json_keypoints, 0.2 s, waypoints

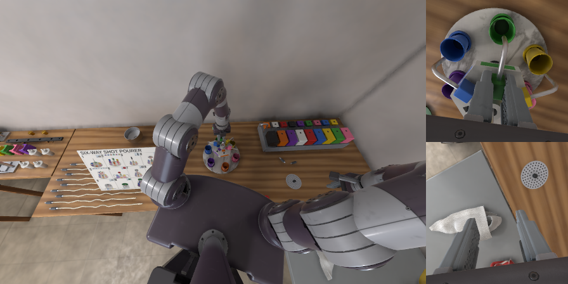R 235 -413 328, 0 0 -100, 100 8 0, 48. L 449 101 170, -5 -2 -100, 47 -88 0, 16. Base. Camera 5 17 922, 47 14 -87, 29 -96 0
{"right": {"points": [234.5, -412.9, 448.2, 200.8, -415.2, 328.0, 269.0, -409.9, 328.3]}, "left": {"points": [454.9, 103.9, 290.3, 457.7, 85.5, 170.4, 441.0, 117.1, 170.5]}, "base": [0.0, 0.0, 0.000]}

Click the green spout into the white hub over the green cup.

{"right": {"points": [234.5, -412.8, 448.2, 200.7, -415.2, 328.1, 268.9, -409.9, 328.3]}, "left": {"points": [456.3, 105.5, 277.5, 452.8, 92.2, 157.9, 443.3, 109.8, 157.9]}, "base": [0.0, 0.2, -0.001]}
